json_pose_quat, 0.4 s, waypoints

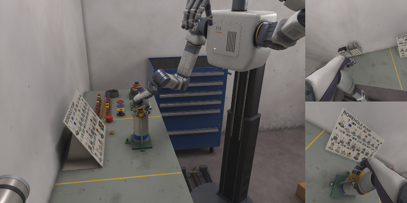R 488 -216 1006, 0 1 -100, 67 -74 0, 21, tips 15 28 124, 24 63 125, 7 65 125, -10 42 56, -22 41 51. L 531 192 1495, 0 0 -100, -100 0 0, 96, tips 15 12 123, 21 -106 124, 4 -106 125, -13 -107 122, -28 -104 102. Base. Camera 1175 795 1589, -56 -74 -39, -80 61 -1
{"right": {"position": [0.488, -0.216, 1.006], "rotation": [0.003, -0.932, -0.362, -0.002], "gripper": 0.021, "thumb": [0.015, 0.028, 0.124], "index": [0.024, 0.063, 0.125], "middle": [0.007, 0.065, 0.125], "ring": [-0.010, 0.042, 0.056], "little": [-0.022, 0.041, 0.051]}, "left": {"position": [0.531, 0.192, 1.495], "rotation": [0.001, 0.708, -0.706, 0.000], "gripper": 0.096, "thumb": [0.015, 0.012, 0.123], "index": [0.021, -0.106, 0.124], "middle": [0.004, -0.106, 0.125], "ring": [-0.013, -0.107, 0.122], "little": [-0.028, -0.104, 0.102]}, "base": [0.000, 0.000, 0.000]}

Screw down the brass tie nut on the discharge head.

{"right": {"position": [0.488, -0.217, 1.006], "rotation": [0.003, -0.933, -0.361, -0.002], "gripper": 0.034, "thumb": [0.015, 0.022, 0.124], "index": [0.024, 0.071, 0.125], "middle": [0.007, 0.071, 0.125], "ring": [-0.010, 0.039, 0.060], "little": [-0.022, 0.040, 0.054]}, "left": {"position": [0.530, 0.191, 1.496], "rotation": [0.001, 0.708, -0.706, 0.001]}}
